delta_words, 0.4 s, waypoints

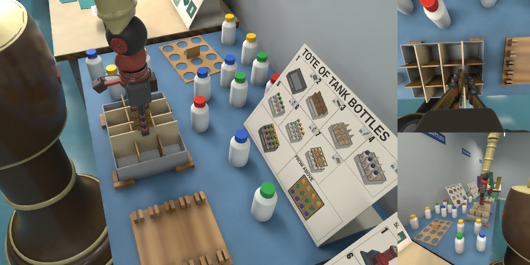R -146 653 596, 0 100 0, 32 0 -95, 3. Base. Camera 777, 0 75 66, 100 0 0

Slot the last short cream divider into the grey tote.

R right 1 down 12 close 3 B500500500
